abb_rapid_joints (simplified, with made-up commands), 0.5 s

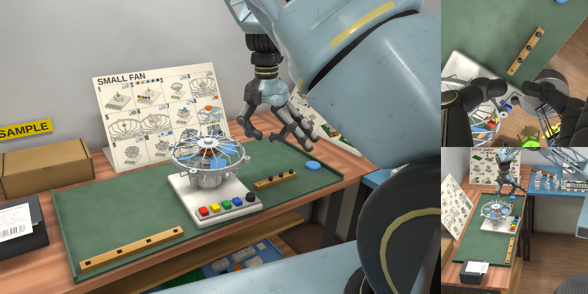R joints -21 51 -48 101 44 50 91, 707 -158 151, -5 -5 -100, -72 -69 7, 18, tips 0 -22 158, 30 125 157, 0 19 160, -30 124 157. Torso joints 570. Camera -49 235 566, 84 -29 -46, -32 -95 1
MoveAbsJ [-21.4,51.4,-47.9,101.4,43.5,49.9,90.7], v10, fine, tool0;
g_MoveTo 18.5;
Set_thumb [0.0,-22.3,157.8];
Set_index [30.3,124.7,157.1];
Set_middle [0.0,19.5,160.1];
Set_ring [-30.3,124.4,156.8];
Set_torso [570.1];

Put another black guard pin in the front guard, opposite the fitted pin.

MoveAbsJ [-17.2,56.3,-43.3,103.5,49.9,43.3,87.5], v200, fine, tool0;
Set_thumb [0.0,-22.0,157.5];
Set_index [30.3,124.7,157.3];
Set_middle [0.0,18.9,160.1];
Set_ring [-30.3,124.5,156.7];
